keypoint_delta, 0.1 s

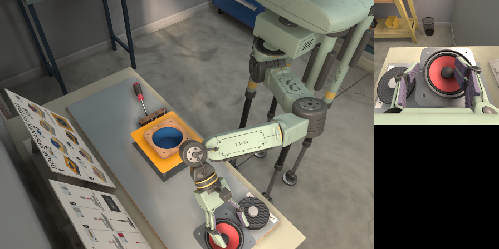R 127 833 337, 45 66 -60, -80 0 -59, 80. Base. Camera 921, 0 75 66, 100 0 0

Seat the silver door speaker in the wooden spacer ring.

R500488501491499493508499505 B500500500
